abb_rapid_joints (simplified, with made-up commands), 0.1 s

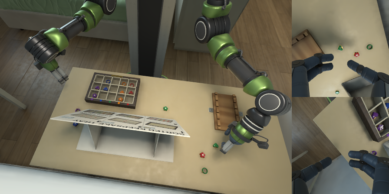R joints 20 -13 111 -40 -104 -86, 320 -380 99, 0 0 -100, 54 84 0, 36, tips 0 -28 130, 12 26 131, -12 26 131. L joints 26 7 90 35 -77 118, 525 369 100, 0 0 -100, 82 -57 0, 30, tips 0 24 129, 12 -23 131, -12 -23 130. Torso joints 724. Base. Camera 716 54 730, -48 -3 -88, -11 99 3
T_ROB_R: MoveAbsJ [20.0,-13.2,111.2,-40.1,-104.4,-85.6], v10, fine, tool0;
T_ROB_R: g_MoveTo 36.3;
T_ROB_R: Set_thumb [0.0,-27.6,129.5];
T_ROB_R: Set_index [11.5,25.6,130.9];
T_ROB_R: Set_middle [-11.5,26.0,130.8];
T_ROB_L: MoveAbsJ [26.0,7.2,90.0,35.0,-77.3,117.6], v10, fine, tool0;
T_ROB_L: g_MoveTo 29.7;
T_ROB_L: Set_thumb [0.0,23.8,129.4];
T_ROB_L: Set_index [11.5,-23.0,130.7];
T_ROB_L: Set_middle [-11.5,-22.9,130.5];
Set_torso [723.8];
Set_base [0.0,0.0,0.0];

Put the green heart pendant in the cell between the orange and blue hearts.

T_ROB_R: MoveAbsJ [19.9,-13.2,111.0,-40.1,-104.2,-85.4], v200, fine, tool0;
T_ROB_R: Set_thumb [0.0,-27.8,129.4];
T_ROB_R: Set_index [11.5,25.7,130.8];
T_ROB_R: Set_middle [-11.5,26.1,130.7];
T_ROB_L: MoveAbsJ [26.0,7.1,89.8,35.0,-77.1,117.4], v200, fine, tool0;
T_ROB_L: g_MoveTo 29.8;
T_ROB_L: Set_thumb [0.0,23.9,129.3];
T_ROB_L: Set_index [11.5,-22.4,130.8];
T_ROB_L: Set_middle [-11.5,-23.3,130.1];
Set_torso [698.4];
